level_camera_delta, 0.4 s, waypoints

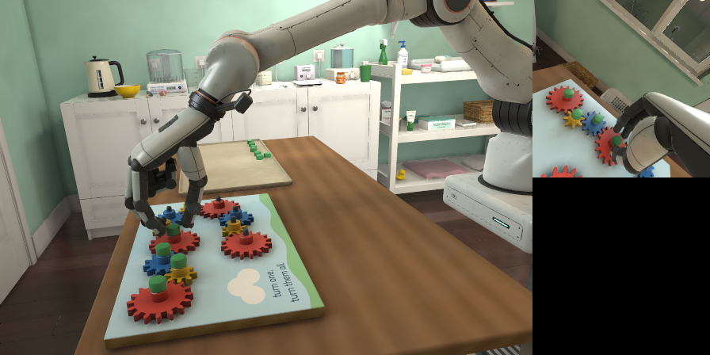R -176 281 638, 0 100 0, -96 0 -29, 25, tips 21 43 176, 34 90 178, 8 89 178, -14 58 87, -31 56 79. Base. Camera 348, -2 31 95, 100 5 0

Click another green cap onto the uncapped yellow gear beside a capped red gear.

R505480516500502500501t500500500i500500500m501500500r500500505l501499504 B500500500
